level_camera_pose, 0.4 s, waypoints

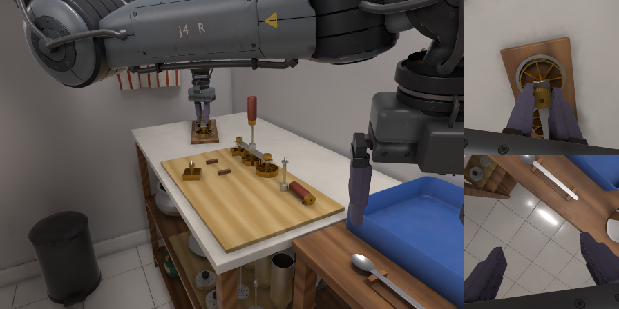R 179 180 266, 9 99 13, 96 -5 -27, 94. L -123 331 1177, 0 100 0, -96 0 27, 22. Base. Camera 417, -1 38 92, 100 3 0
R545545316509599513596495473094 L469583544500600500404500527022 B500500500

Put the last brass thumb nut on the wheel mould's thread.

L469584544500600500404500527000
